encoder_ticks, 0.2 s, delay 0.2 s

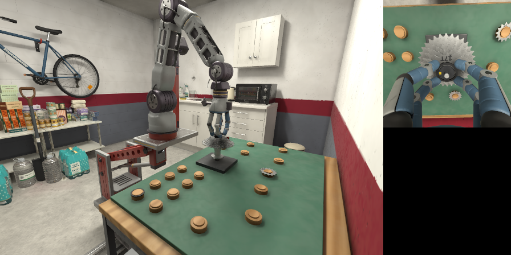R joints 2 9 134 0 37 -92, 653 -14 158, 1 0 -100, 0 100 0, 26, tips 19 -21 146, 18 22 146, -18 20 146, -18 -21 147. Torso joints 391. Camera 994 -657 359, -59 77 -24, 80 61 1
2073,2145,3573,2049,2469,999,26,19,-21,146,18,22,146,-18,20,146,-18,-21,147,391

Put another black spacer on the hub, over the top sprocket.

2073,2153,3578,2049,2456,999,25,19,-20,146,18,21,146,-18,20,146,-18,-21,147,391
